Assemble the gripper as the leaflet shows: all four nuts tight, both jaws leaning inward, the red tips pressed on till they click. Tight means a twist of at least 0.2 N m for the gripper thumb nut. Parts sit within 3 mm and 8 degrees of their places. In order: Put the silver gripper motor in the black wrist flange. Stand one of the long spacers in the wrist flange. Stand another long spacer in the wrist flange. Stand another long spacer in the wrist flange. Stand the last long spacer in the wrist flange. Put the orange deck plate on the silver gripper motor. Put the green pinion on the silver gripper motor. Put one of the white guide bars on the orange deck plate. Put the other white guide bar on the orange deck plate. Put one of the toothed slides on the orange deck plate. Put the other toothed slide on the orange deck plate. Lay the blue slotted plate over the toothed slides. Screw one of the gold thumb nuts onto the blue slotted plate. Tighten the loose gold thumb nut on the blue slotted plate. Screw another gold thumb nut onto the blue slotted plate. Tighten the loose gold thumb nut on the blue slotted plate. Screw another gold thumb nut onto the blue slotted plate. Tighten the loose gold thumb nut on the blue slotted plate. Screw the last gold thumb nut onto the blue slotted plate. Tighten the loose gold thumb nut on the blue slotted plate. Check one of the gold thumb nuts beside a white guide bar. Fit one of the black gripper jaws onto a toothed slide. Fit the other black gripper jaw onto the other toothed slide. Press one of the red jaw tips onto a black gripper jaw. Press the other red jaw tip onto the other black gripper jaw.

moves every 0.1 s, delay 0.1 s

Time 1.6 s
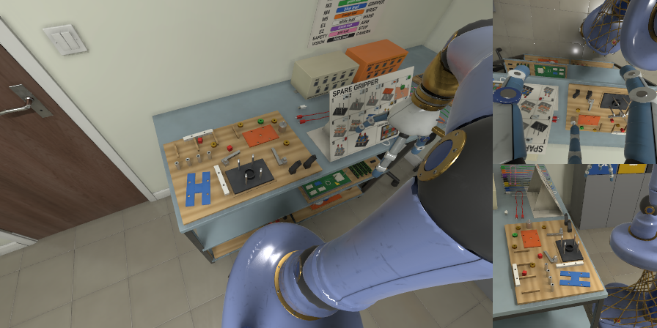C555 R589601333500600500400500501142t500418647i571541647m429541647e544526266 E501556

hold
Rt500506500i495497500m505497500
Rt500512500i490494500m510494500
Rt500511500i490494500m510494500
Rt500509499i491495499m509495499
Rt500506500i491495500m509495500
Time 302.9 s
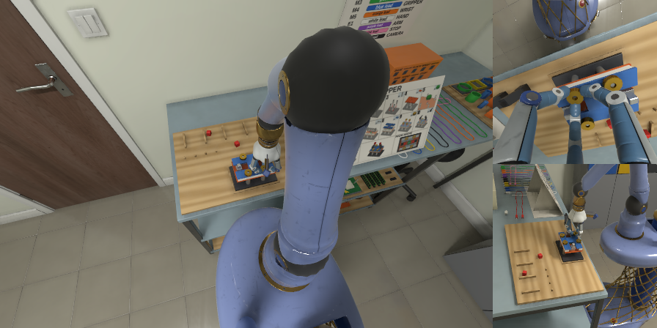C557 R517653346500600499431501573019t500483646i516508646m485509646e521529293 E485557

R500500500500557500500
R500500500500557499500
R500499500500557499500
R500499500500556500500e492501498
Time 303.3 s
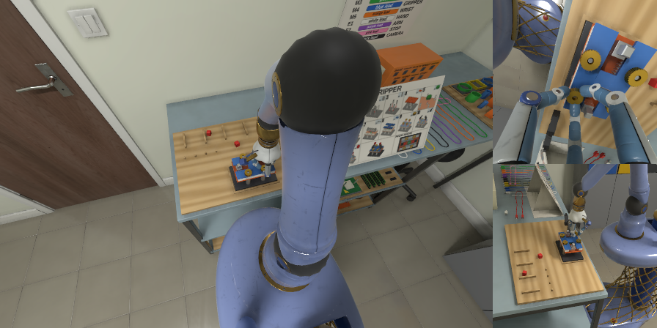C557 R517653346501600499511501599019t500483646i516508646m485509646e519529293 E485557

R500500500501557500500
R500500500501557500500i481493490
R501499500500558500500
R500500500500558500500
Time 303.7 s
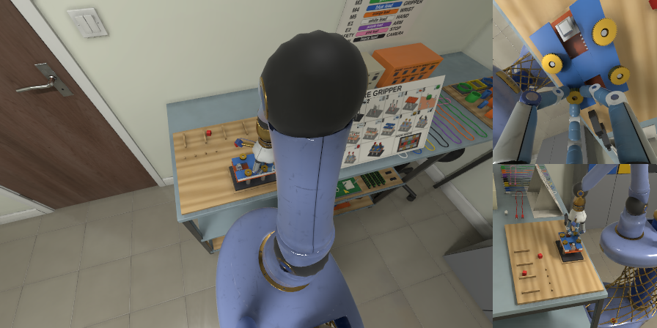C557 R517653346500600500583500556019t500483646i515508646m484509646e516529292 E485557

R500500500500557499500
R500499499500557499500e487502498
R500500499500557500500
R500500499500558500500
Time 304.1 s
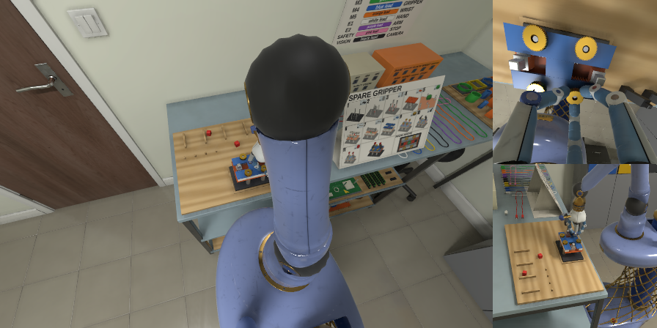C557 R517653346501600499596499472019t500483645i515509646m484509646e511530292 E485557

R500500499500557500500
R500500499500555500500i482492490m518492490
R500499499500547499500e479507498
R500499500500537499500
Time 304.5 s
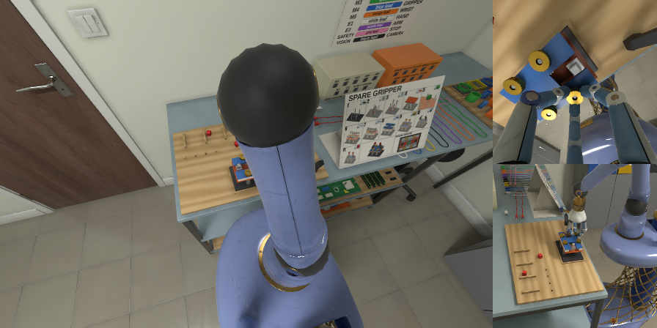C557 R517653346500600500543500410019t500483645i515508646m485509646e503532291 E485557

R500500500500520500500
R500500499500506500500
hold
hold
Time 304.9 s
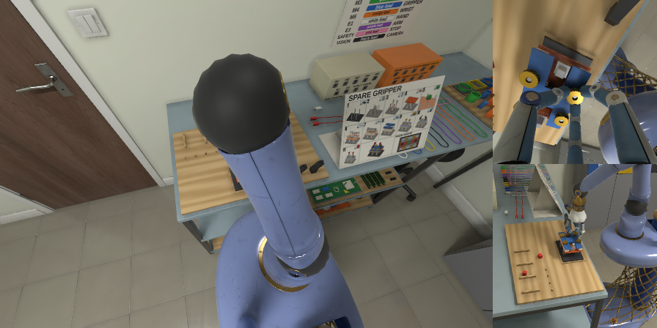C557 R517653346501600500518500402019t500483645i515508646m485509646e500533291 E485557

Rt500509496i486494493m513493493
Rt500503499i495498498m505498498
R500499500t500499500i501500500m500501500
Rt500499500i501501500m499501500
Rt500499500i501501500m499501500
Rt500499500m499501500
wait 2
R500500500500498500500
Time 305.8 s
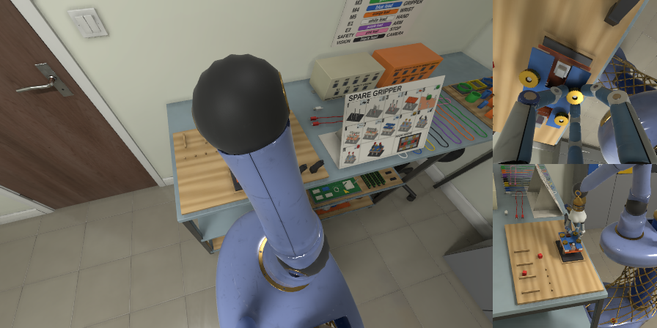C557 R517653346501600500519499402025t500480646i518509646m482511646e500533291 E485557

R500497500500486500500
R501494500500471500500
R501496500500457500500
R500499500500448500500
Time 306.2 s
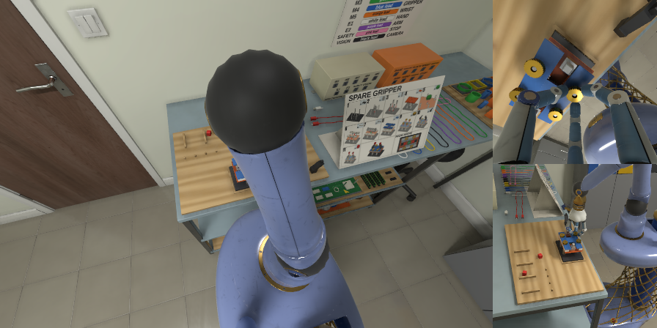C557 R518651346501600500556499417025t500480646i518510646m482511646e506531290 E485557

R500499500499444501500i501501500
R501499500499444501500t500499500m499500500
R500500500500443500500
R500500500500443500500t500499500i501501500m499500500
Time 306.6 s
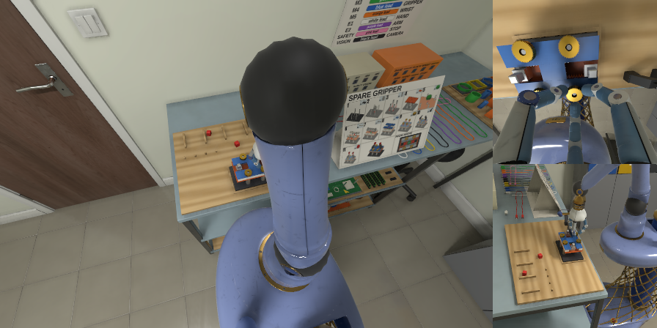C557 R517651346501600499599499488026t500479646i519510646m482511646e513529291 E485557

R500500500500443501500t500499500m499500500
R500500500500443501500
R500499500500444500500
R500499500500444500500
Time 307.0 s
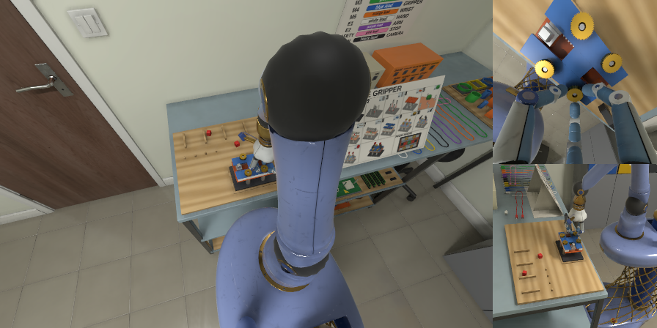C557 R517651346501600500573500568028t500478646i519511646m481511646e518529291 E485557

R500500500499443500500
R500500500499444500500
R500500501500443500500
R500500500500444501500
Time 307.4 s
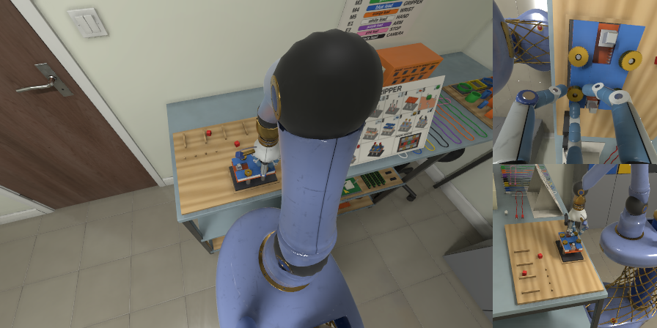C557 R517651346501600500495500600028t500478646i519511647m481511646e520528292 E485557

R500500500499444500500
R500500500500443500500
R500500500500443500500
R501499500500444500500
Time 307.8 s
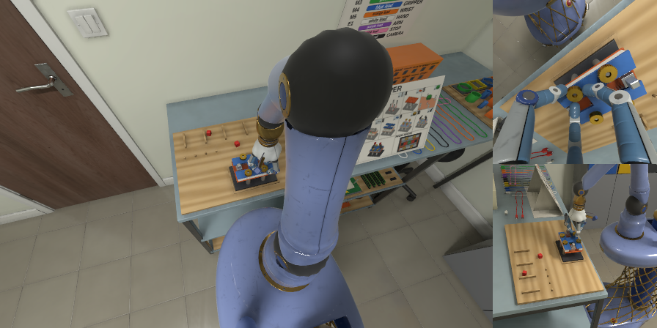C557 R517652346501600500421501561028t500478646i519511647m481511646e522528292 E485557

R500499500499444500500
R500500500499444500500
R500500500500442500500
R500500500500445500500
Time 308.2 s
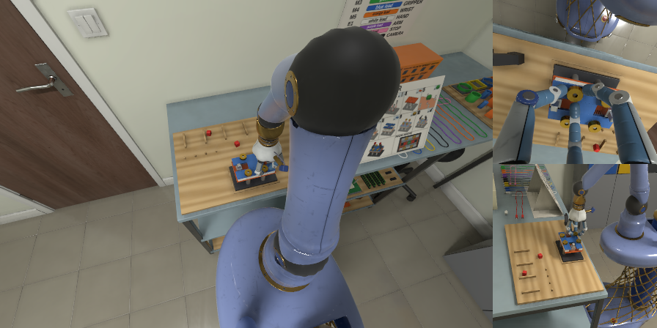C557 R517651346501600499402500479028t500478646i519511647m481511646e523528292 E485557

R500503500500453500500
R501505500500464500500
R501503500500480500500
R500501500
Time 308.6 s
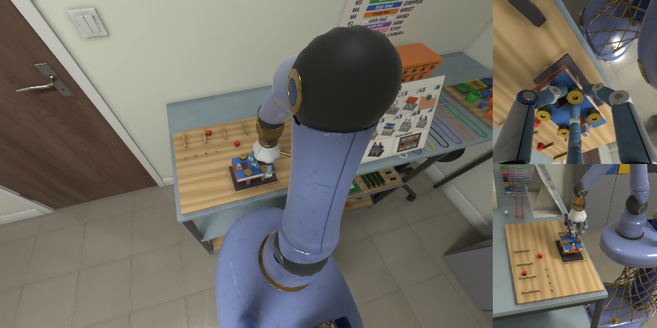C557 R517653346501600499427500432028t500478646i519511647m481511646e524528293 E485557

hold
hold
Rt500502500i498499500m502499500
Rt500504500i496498500m504498500
Ri496498500m504498500
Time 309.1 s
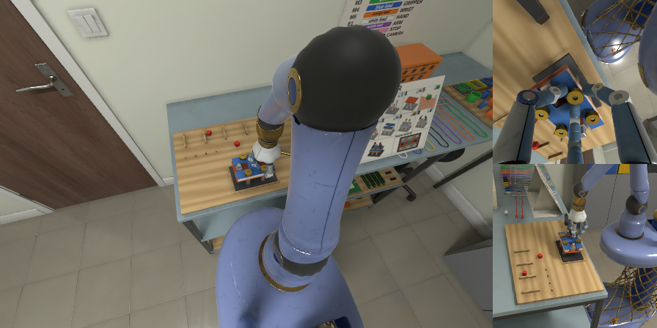C557 R517653346501600500427500431025t500480646i518510647m482510647e524528293 E485557

Rt500504500i496498500m502499500
Rt500499500i499499499
Rt500505498i492496496m508495496
Rt500510495i486492492m514492492
Rt500509496i487493494m513492493
R500499500500502500500i488493494
R500499500500514500500
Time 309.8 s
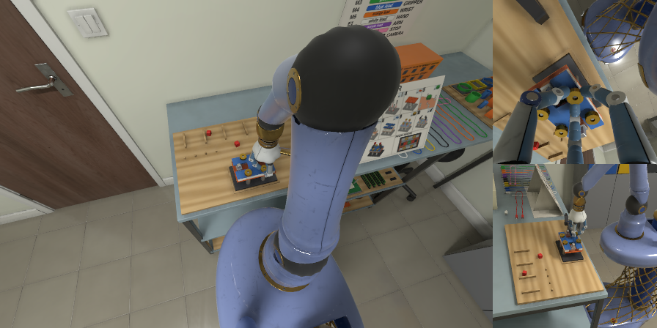C557 R517653346501600500426500432020t500482646i515509646m484509646e524528293 E485557

R500500500500529500500
R500500500500543500500i488494494
R500499500500552500500t500510496i486494493m514492493e493501499
R500499500500556500500t500511495i484493492m515491492
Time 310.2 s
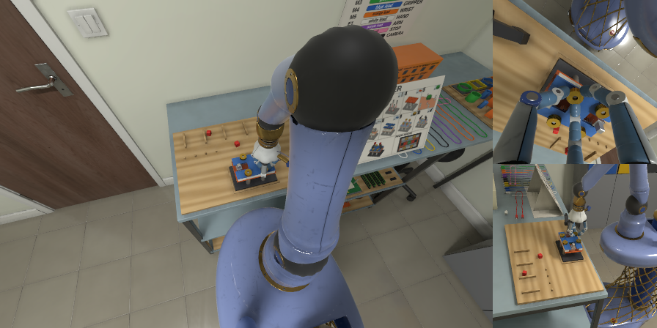C557 R517653346501600499401501486019t500483646i516508646m484509646e522529293 E485557

R500500500500557500500t500512494i482492490m517489490
R501500500500557500500
R500500500500557500500
R500500500500557500500
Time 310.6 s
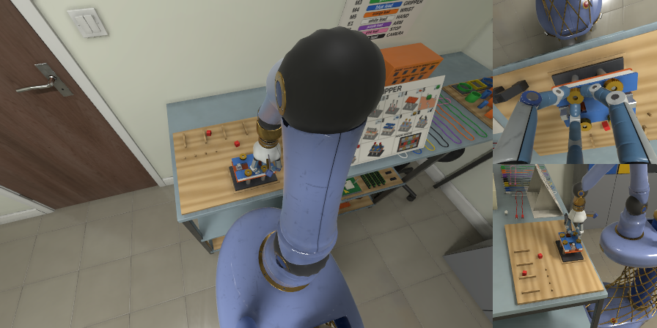C557 R517653346500600499425501566019t500483646i516508646m485509646e520529293 E485557

R500499500500558500500
R500500500500557500500
R500500500500557499500
R500499500500557499500e491501498
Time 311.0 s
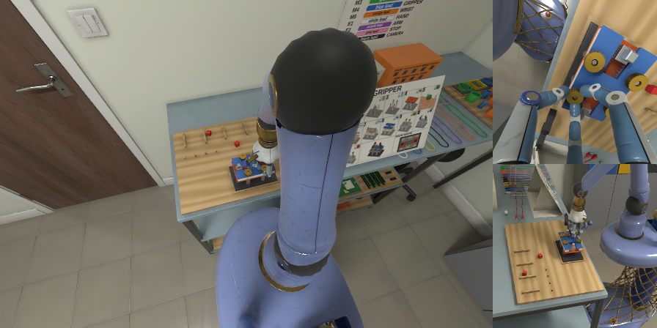C557 R517653346501600499502501600019t500483646i516508646m485509646e518529293 E485557

R500499500500557500500
R501500500501557500500
R501500500501558500500
R500499500500556500500
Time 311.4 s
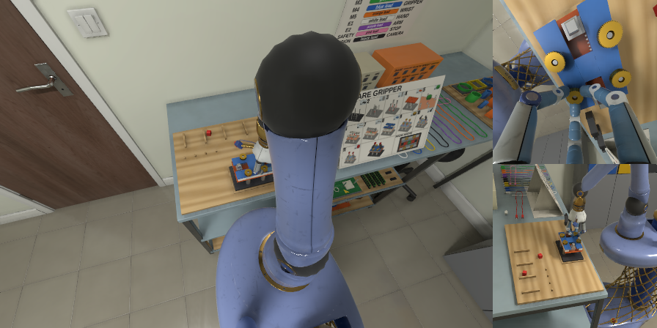C557 R517653346500600500578500562019t500482646i516508646m485509646e515529292 E485557

R500500500500556500500e486502499
R500500500500557499500i482493491m516489491
R500499500500557499500
R501500500500556500500
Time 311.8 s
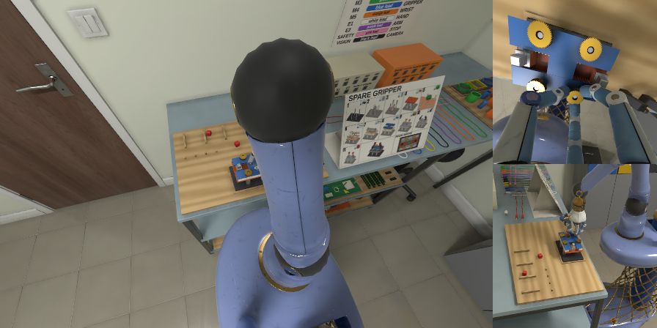C557 R517653346501600499598499481019t500483646i515508646m484509646e508531292 E485557

R501500500500557500500
R500500499500557499500
R500500499500554499500e473510497
R500500500500547500500
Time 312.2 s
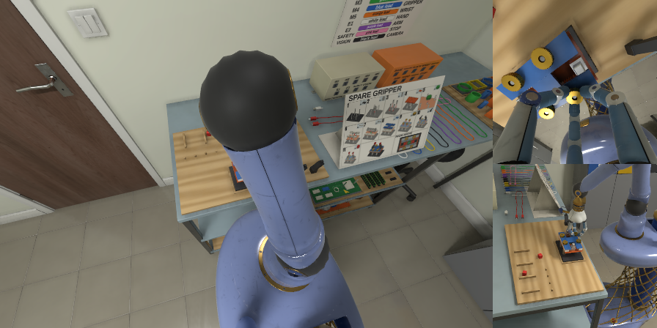C557 R518653346501600499549499413019t500482646i515508646m484508646e499534291 E485557

R500500500500536500500
R500500500500520500500
hold
Rt500508497i489495495m511492494
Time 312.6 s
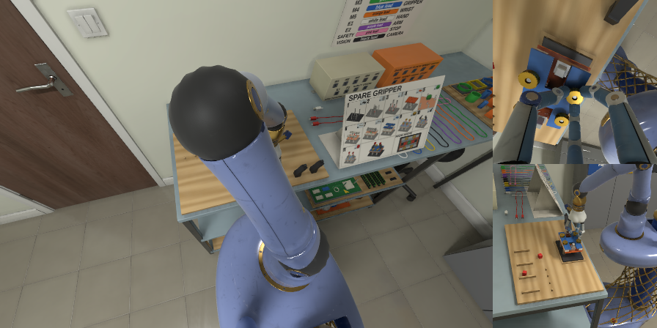C557 R518653346500600500517500401019t500482646i515509646m484508646e494536291 E485557

hold
Rt500507497i491496496m509494495
Rt500503499i497499499m503498499
Rt500500499i500501500m500501500
Rt500499500i501501500m499501500
Rt500498500m499501500
Rt500498500i501501500m498501500
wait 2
R500499500500498500500i501501500
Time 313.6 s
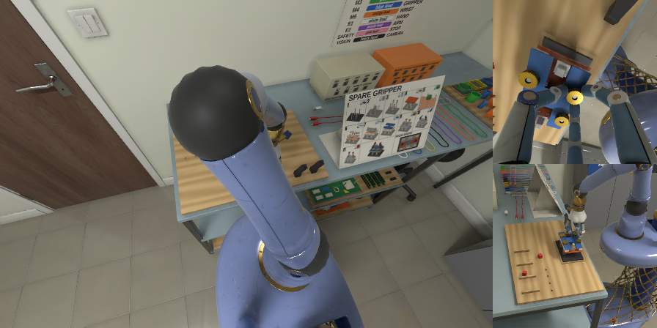C557 R518653346500600500517499402026t500479646i518510647m481510647e494536291 E485557

R500497500500487500500i502501500
R501495500500473500500t500499501m499501500
R501497500500459500500
R500499500500450500500
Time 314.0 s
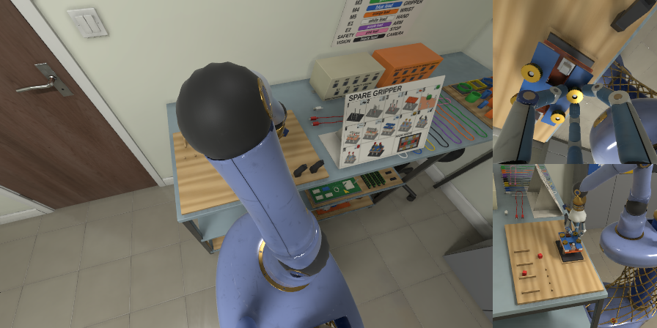C557 R518652346501600499545499411028t500478646i519511647m481511647e500533290 E485557

R500499500500447500500
R500499500500446500500
R500500500500446500500
R500500500500446500500
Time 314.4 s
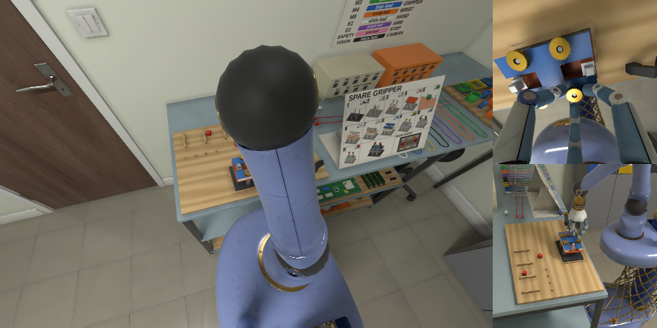C557 R517652346501600500596499472029t500478647i519511647m480511647e509530291 E485557

R500499500500446501500
R500499500500446501500
R500500500500447500500
R500500500500446500500
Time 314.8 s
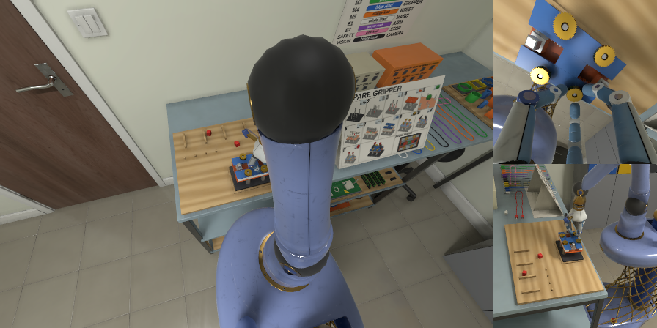C557 R517652346500600500586500551029t500478647i519511647m480511647e515529291 E485557

R501500500499446500500
R500500500499446500500
R500500500500446500500
R500500500500447500500
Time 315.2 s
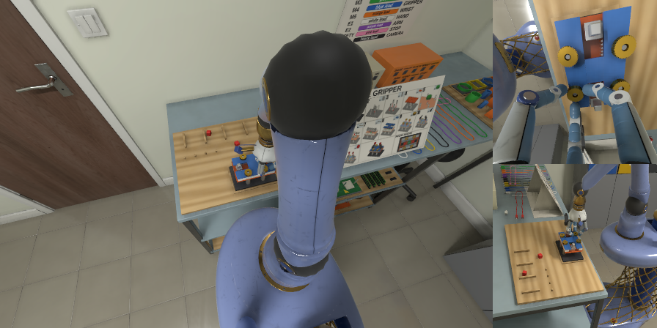C557 R517652346501600499520500598029t500478647i519511647m480512647e518529292 E485557

R500500500499446500500
R500500500499446500500
R500500500500446501500
R500499500500446501500
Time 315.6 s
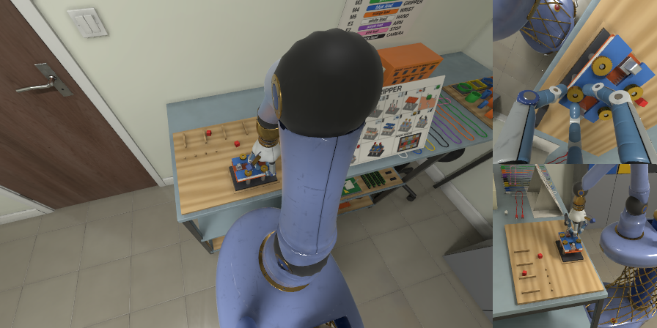C557 R517652346501600499442501581029t500478647i519511647m480512647e521528292 E485557

R500499500500445500500
R500500500500447500500
R500503500500455500500
R500505500500466500500
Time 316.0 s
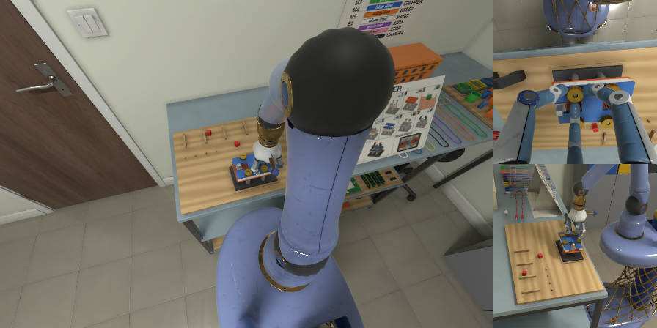C557 R517652346500600500401500515029t500478647i519511647m480512647e522528293 E485557

R500504500500480500500
hold
hold
hold
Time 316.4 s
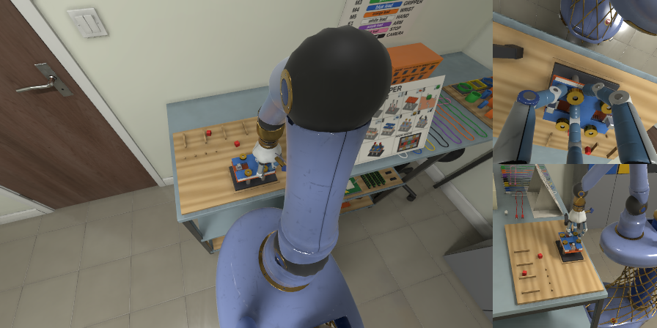C557 R517653346500600500401500490029t500478647i519511647m480511647e522529293 E485557

Rt500506500i495497500m505497500
hold
Rt500506500i495497500m505497500
Rt500502499i498499499m502499499
Rt500507496i491495495m509495495
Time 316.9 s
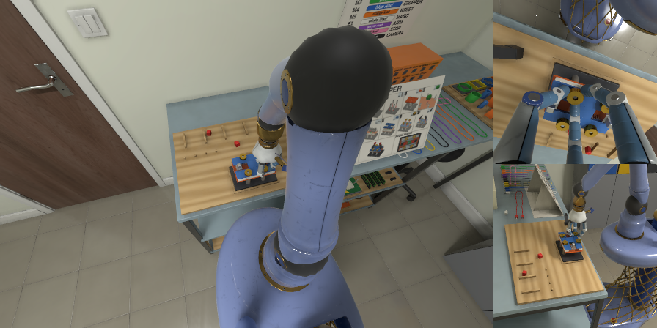C557 R517653346500600500400500490022t500482648i517510648m483510647e522529293 E485557

Rt500512493i485491491m515491491
Rt500515492i482489489m518490489
Rt500514493m518490490
R500499500500507500500
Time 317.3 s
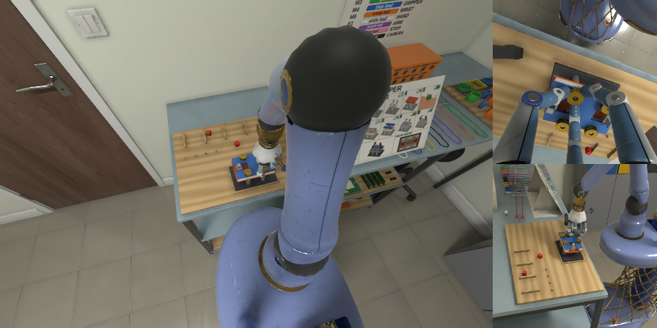C557 R517654346500600500400500490019t500483646i516509646m484509646e522529294 E485557

R500499500500520500500
R500499500500533500500i482491490
R500499500500544500500e493500499
R500499500500551500500
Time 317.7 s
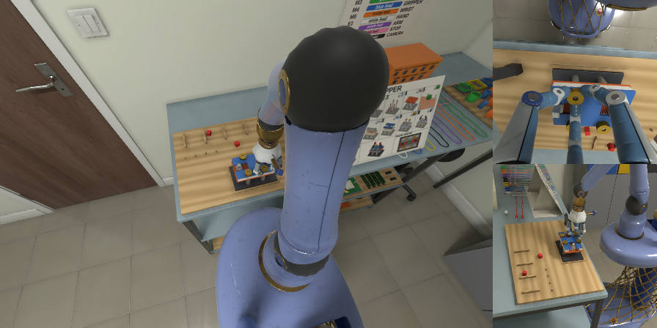C557 R517654346500600499407500536019t500483646i516508646m485509646e520529293 E485557

R500499500500553500500
R500499500500552500500
R500499500500552499500
R500499500500552500500
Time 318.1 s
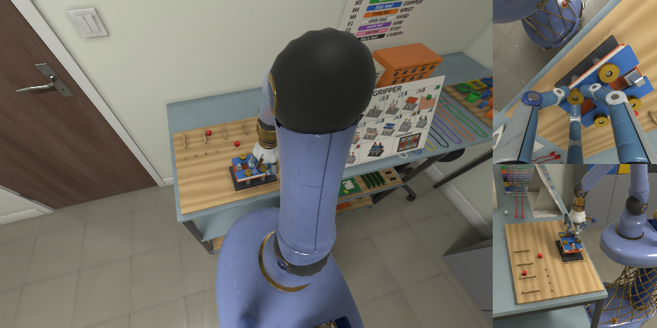C557 R517654346501600499461501592019t500483646i516508646m485509646e518529293 E485557

R500499501500551500500
R500499501500552500500
R500499500500553500500i481493490m516489491e490502498
R500499500500553499500
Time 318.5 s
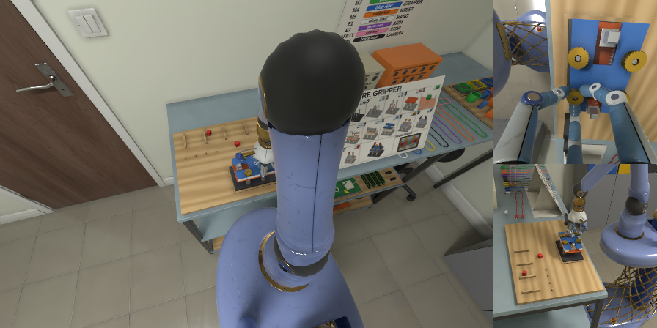C557 R517654346500600499538501592019t500483646i516508646m485509646e515529293 E485557

R500499500500552499500
R501500500501552500500
R501500500501551500500
R501500500500552500500
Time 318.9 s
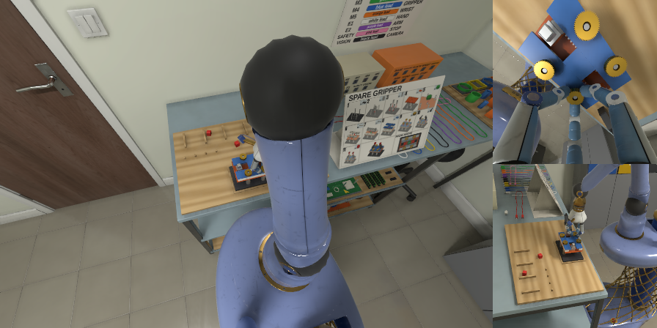C557 R517654346500600500592500538019t500483646i516508646m485509646e511530292 E485557

R501500500500553500500
R501500500500552499500e480505499
R501500500500552499500
R501500500500548500500
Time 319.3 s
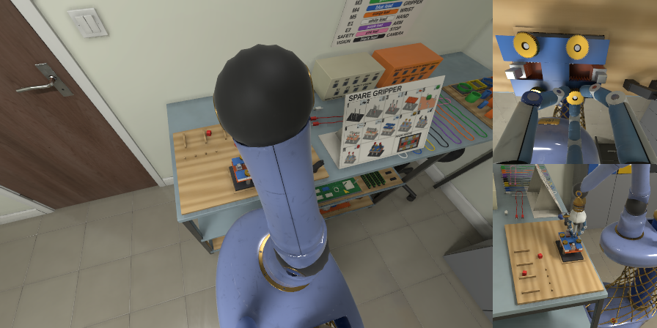C557 R517654346501600500591499460019t500483646i516508646m484508646e503532292 E485557

R501500500500538500500
R501500500500528500500
R501500500500517500500
R501500499500510500500
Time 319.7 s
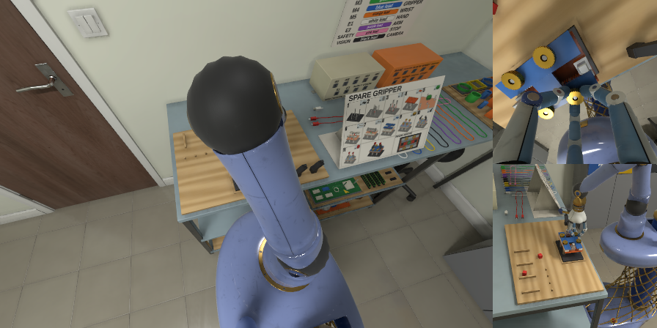C557 R518654347500600500565500424019t500483646i516508646m484509647e498534291 E485557

R501500499499508499500
R501500499499508499500
R501500500500508500500
R501500500500508500500
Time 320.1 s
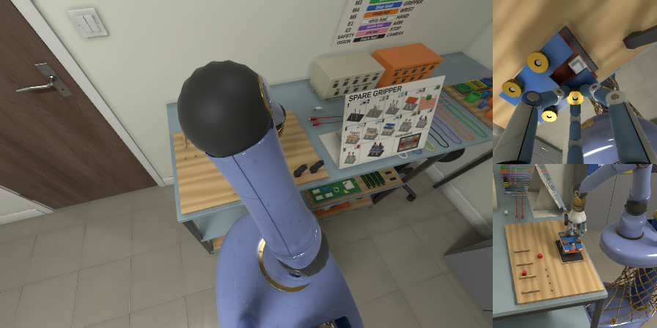C557 R517654346501600500555499417019t500483646i516508646m485510647e496535291 E485557

R501500500500509500500i480494490m516487490
R501500500500509500500
R501500499500508500500i480495490m515485490
R501500500500508499500
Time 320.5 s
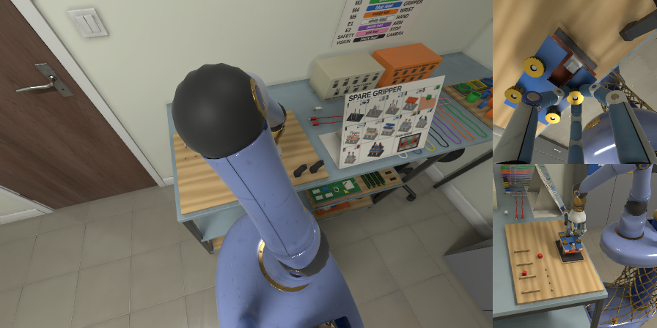C557 R517654346500600500544499410019t500483646i517507646m486512647e494536291 E485557

R501500500500509499500i479496490m513483490
R501500500500509500500e492504499
R501500500500509500500
R501500500500509500500i479497490m512480489
